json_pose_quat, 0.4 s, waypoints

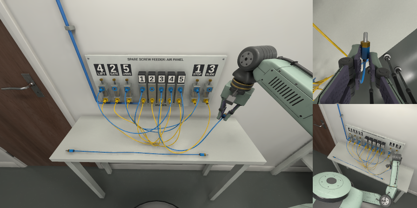R 615 -293 203, 5 1 -100, -70 -71 -4, 12. Base. Head 0 38. Camera 242 0 556, 79 0 -61, 0 -100 0
{"arm": {"position": [0.615, -0.293, 0.203], "rotation": [0.016, -0.925, 0.379, -0.018], "gripper": 0.012}, "base": [0.000, 0.000, 0.000], "head": [0.000, 0.661]}

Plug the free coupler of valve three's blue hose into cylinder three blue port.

{"arm": {"position": [0.659, -0.278, 0.256], "rotation": [0.006, -0.992, 0.124, -0.015], "gripper": 0.000}}
